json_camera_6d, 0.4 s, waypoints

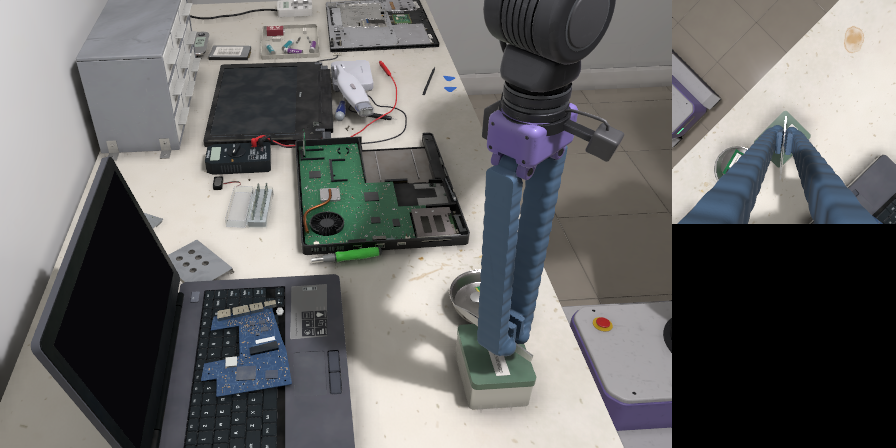R 213 131 858, 6 79 61, -75 43 -50, 2. Camera 748, -2 -78 -62
{"arm": {"position": [0.213, 0.131, 0.858], "rotation": [0.661, 0.424, -0.618, -0.748, 0.435, -0.501], "gripper": 0.002}}

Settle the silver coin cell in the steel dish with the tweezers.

{"arm": {"position": [0.213, 0.147, 0.859], "rotation": [0.661, 0.422, -0.620, -0.748, 0.428, -0.507], "gripper": 0.000}}
